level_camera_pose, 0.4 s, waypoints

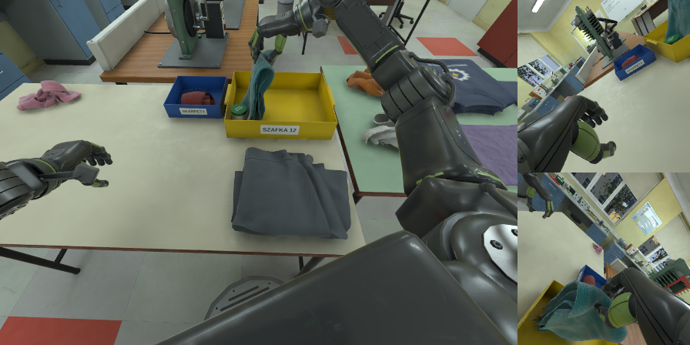R 9 287 611, -31 94 15, -93 -33 13, 9, tips 15 37 123, 21 61 125, 4 61 125, -13 58 122, -27 58 110. L -371 391 285, -5 97 25, 20 26 -95, 40, tips 15 -19 124, 21 -74 126, 4 -74 125, -13 -75 122, -27 -76 109. Base. Head -22 54. Camera 515, 0 81 59, 100 0 0
R502572403469594515407467513009t500500500i500500500m500500500r500500500l500500500 L407598321495597525520526405040t500500500i500500500m500500500r500500500l500500500 B500500500 E500500

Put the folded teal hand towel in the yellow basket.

R534595402460590516410458513000t503516494i499491497m500496498r501498499 L407598321495597525520526405041m500499500 E501500
